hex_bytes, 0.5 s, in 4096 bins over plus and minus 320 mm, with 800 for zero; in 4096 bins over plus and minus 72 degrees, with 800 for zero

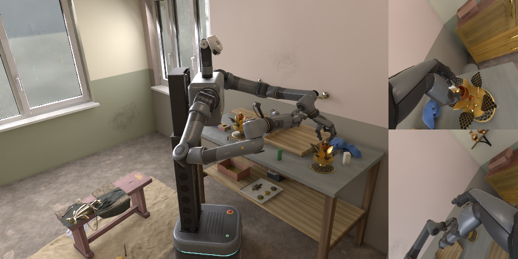R 367 477 1192, 37 6 93, 93 2 -37, 96, tips 17 -10 123, 28 100 125, 6 105 125, -18 104 121. L 665 743 1438, 8 100 -2, -90 8 42, 27, tips 16 -25 124, 25 -69 125, 6 -69 125, -13 -40 66. Base. Camera 933, -3 41 91, 100 7 0

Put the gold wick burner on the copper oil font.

800800800800800800000800800800800800800800800800800800800831920678800800800B83800800800800800800800800800800800800800800800
